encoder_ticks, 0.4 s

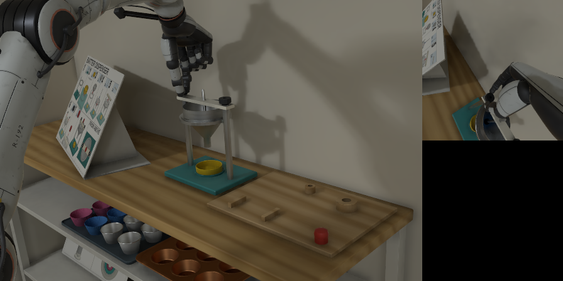R joints -46 35 56 -13 62 -23, 579 581 235, 1 0 -100, 63 78 0, 15, tips 21 41 177, 22 90 178, 10 63 100, -14 58 89, -31 58 80. Torso joints 490. Camera 171 -675 539, 33 88 -33, 92 -37 -8
1527,2441,2680,1899,2750,1786,15,21,41,177,22,90,178,10,63,100,-14,58,89,-31,58,80,490

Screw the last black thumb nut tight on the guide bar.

1526,2442,2678,1898,2752,1786,8,3,47,177,39,84,178,10,63,99,-14,58,88,-30,58,79,490
